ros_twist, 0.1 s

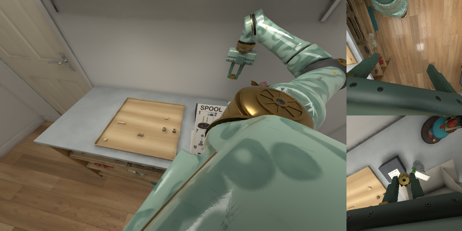R 159 -687 296, 0 1 -100, -98 -18 0, 25. L 349 264 376, 0 0 -100, 0 100 0, 110. Base. Head -55 48. Camera 95 -65 601, 38 -55 -74, -82 -57 0

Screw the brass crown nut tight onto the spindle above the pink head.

right_twist: {linear: {x: -0.227, y: -0.155, z: 0.006}, angular: {x: 0.02, y: -0.02, z: -0.09}}
right_gripper: {position: 0.000}
left_twist: {linear: {x: 0.000, y: 0.000, z: 0.000}, angular: {x: 0.00, y: 0.00, z: 0.00}}
left_gripper: {position: 0.110}
cmd_vel: {linear: {x: 0.000, y: 0.000}, angular: {z: 0.00}}
head: {pan: 0.00, tilt: 0.00}
